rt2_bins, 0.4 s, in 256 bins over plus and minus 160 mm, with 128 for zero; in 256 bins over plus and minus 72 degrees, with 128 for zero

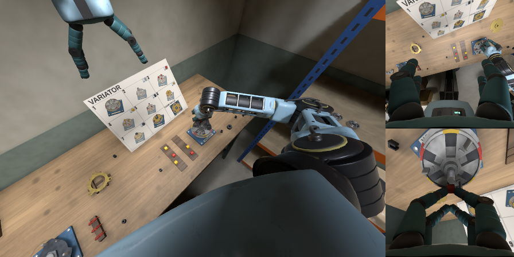R 475 -262 97, 40 -9 -91, 22 98 0, 9, tips 18 -10 131, 19 15 131, -19 5 130, -19 -6 130. L 472 -4 454, 0 0 -100, 0 -100 0, 112, tips 19 66 131, 19 -66 131, -19 -66 131, -19 66 131. Base. Camera 117 -34 620, 49 -25 -83, -45 -89 0

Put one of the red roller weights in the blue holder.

0 128 128 115 128 128 128 255 128 126 129 128 130 129 128 130 130 128 126 130 128 128 128 128 128 128 0 128 128 128 128 128 128 128 128 128 128 128 128 128 128 128
